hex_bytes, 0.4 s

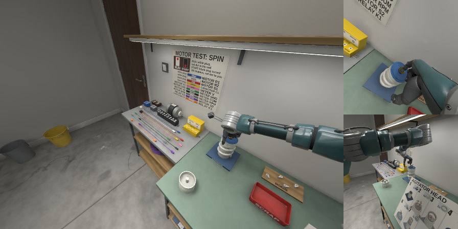R 315 495 460, 1 100 1, 70 -1 72, 48, tips 15 4 123, 17 91 124, 6 43 74, -10 41 66, -21 39 59. Base. Head 0 35. Camera 708, 0 58 82, 100 0 0

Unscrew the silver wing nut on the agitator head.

72886580080080080087A8008008007F97F37FD800800800800800800800800800800800800800800
